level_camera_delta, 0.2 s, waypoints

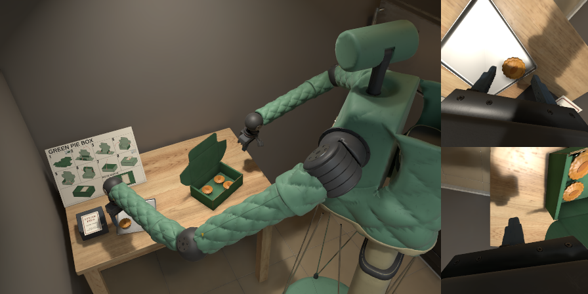R 83 1335 1501, -20 96 18, -66 0 -75, 0. L -490 1401 1114, 0 100 0, -66 0 -75, 74. Base. Camera 1466, -2 66 75, 100 3 0

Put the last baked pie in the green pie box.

R500500500500500500501 L500506501500500500500 B500500500
